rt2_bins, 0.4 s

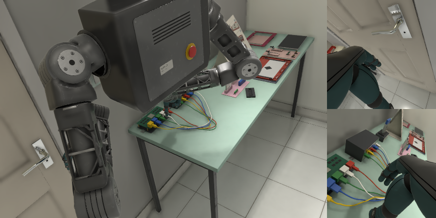R 231 -265 180, 17 2 -99, 16 -99 0, 60, tips 15 9 125, 23 84 126, 6 84 125, -10 40 66. L 262 215 237, 0 0 -100, -58 -82 1, 96, tips 15 12 123, 21 -106 124, 4 -106 125, -13 -107 122. Base. Camera -534 493 949, 60 -56 -58, -74 -65 -14

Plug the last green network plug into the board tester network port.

1 128 128 128 128 128 128 95 128 128 128 128 128 128 128 128 128 128 128 128 128 128 128 128 128 128 0 128 128 128 128 128 128 128 128 128 128 128 128 128 128 128
